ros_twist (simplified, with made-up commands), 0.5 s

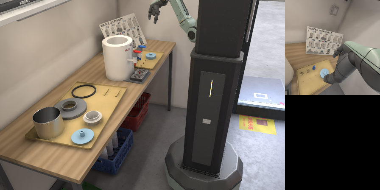R 336 525 1142, -17 19 -97, 73 68 1, 56, tips 20 5 148, 19 107 150, 8 52 90, -13 48 80. Base. Camera -1384 -102 1683, 77 33 -55, 37 -93 -4

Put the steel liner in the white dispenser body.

twist: {linear: {x: 0.000, y: 0.000, z: -0.001}, angular: {x: 0.00, y: 0.00, z: 0.00}}
gripper: {position: 0.056}
thumb: {thumb_x: 0.000, thumb_y: 0.000, thumb_z: 0.000}
index: {index_x: 0.000, index_y: 0.000, index_z: 0.000}
middle: {middle_x: 0.000, middle_y: 0.000, middle_z: 0.000}
ring: {ring_x: 0.000, ring_y: 0.000, ring_z: 0.000}
cmd_vel: {linear: {x: -0.247, y: 0.028}, angular: {z: -0.460}}
